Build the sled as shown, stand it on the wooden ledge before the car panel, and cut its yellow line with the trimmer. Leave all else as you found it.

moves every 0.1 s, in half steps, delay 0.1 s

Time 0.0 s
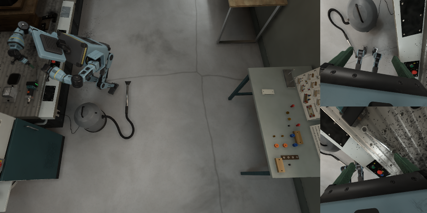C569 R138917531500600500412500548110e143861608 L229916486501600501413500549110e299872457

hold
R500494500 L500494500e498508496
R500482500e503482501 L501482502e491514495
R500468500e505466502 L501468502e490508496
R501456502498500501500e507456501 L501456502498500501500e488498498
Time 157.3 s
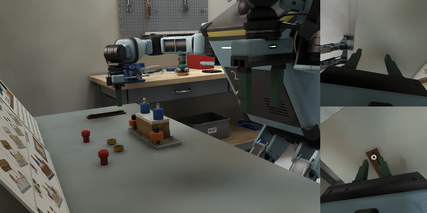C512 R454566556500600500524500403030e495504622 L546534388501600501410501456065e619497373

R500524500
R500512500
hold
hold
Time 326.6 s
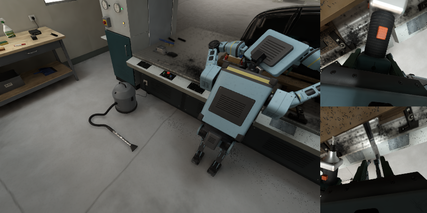C544 R751667521503600505569501427032e780640452 L697685547529596505518500402070e629649598

R460484525486530518500e480478539
R460484525488530519500
R460488525488528519500
R460490525488528519500
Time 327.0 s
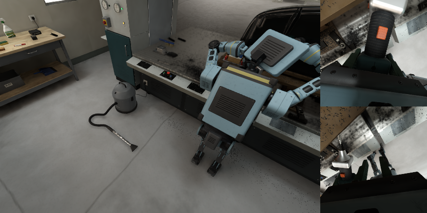C544 R743663527489599496550502413032e776636461 L697685547529596505518500402070e629649598

R458490528489528517500
R455490531490526515500
R447494538494520512500
R441498544497514510500e473490543
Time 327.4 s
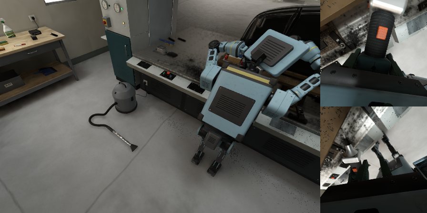C544 R733661534476597491531499405032e772634469 L697685547529596505518500402070e629649598

R437504548500512509500e471490543
R437506548500512509500e471494543
R437508548500510509500
R441508544498510508500
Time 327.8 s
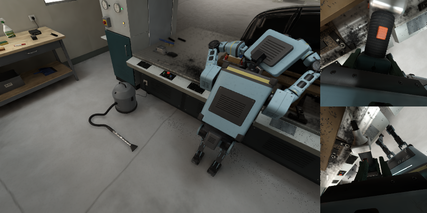C544 R719662545469595493522500402032e766632479 L697685547529596505518500402070e629649598

R464506526
R489502508502502501500
hold
hold
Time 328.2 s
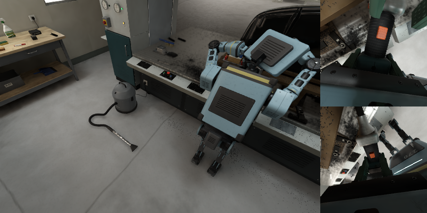C544 R713664550466594493518500402032e762633485 L697685547529596505518500402070e629649598

hold
hold
R495518502
R492536503
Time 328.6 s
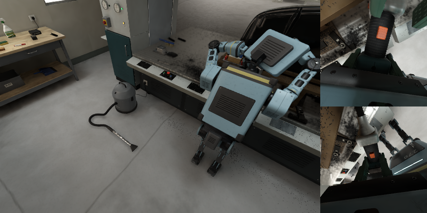C544 R713664550466594494518500402032e762633485 L697685547529596505518500402070e629649598

R492540503
R491534500
R492526498e504502497
R492518498e502500496
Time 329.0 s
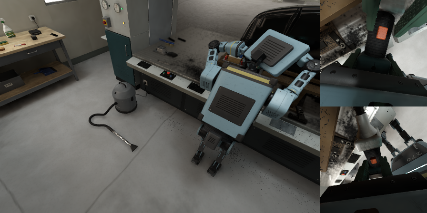C544 R711672550466594494518500402032e764636486 L697685547529596505518500402070e629649598

R495508497
hold
R500500500
R500500500500500500468
hold
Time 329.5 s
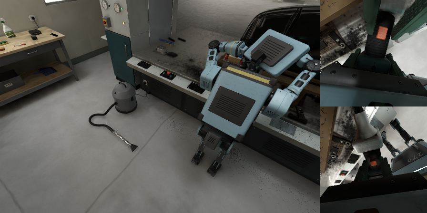C544 R710674550466594494518500402032e764636486 L697685547529596505518500402070e629649598

hold
hold
hold
R506498501
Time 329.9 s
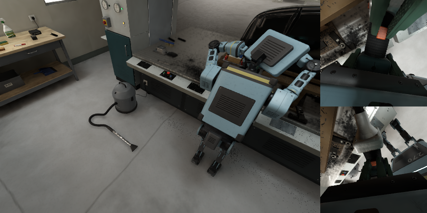C544 R710674550466594494518500402015e764636486 L697685547529596505518500402070e629649598

R512498502
R515500501
R515500501
hold
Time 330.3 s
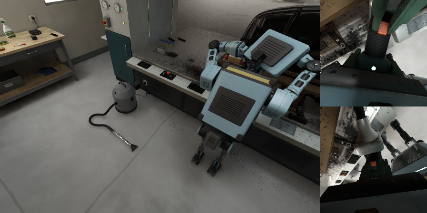C544 R713674551466594494518500402015e764637486 L697685547529596505518500402070e629649598

R503498499
hold
hold
R501500498501500498515
